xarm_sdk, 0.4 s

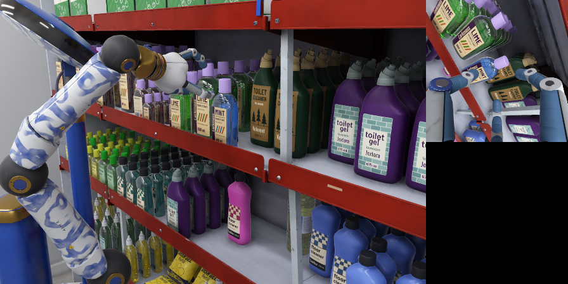R 281 124 569, 49 81 -32, 82 -31 48, 74, tips 0 -45 147, 39 22 147, -39 23 147. Camera 419 -860 696, -10 96 -27, 99 10 -1
arm.set_servo_cartesian([280.5, 124.5, 569.5, 123.9, -54.9, 119.8])
arm.set_gripper_position(444)
arm.move_thumb(0.0, -45.0, 146.8)
arm.move_index(38.9, 22.4, 146.5)
arm.move_middle(-39.4, 22.6, 146.8)

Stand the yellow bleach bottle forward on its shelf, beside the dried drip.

arm.set_servo_cartesian([280.3, 124.9, 529.5, 123.9, -54.9, 119.8])
arm.set_gripper_position(445)
arm.move_thumb(0.0, -45.2, 146.8)
arm.move_index(39.3, 22.5, 146.6)
arm.move_middle(-39.7, 22.3, 146.9)
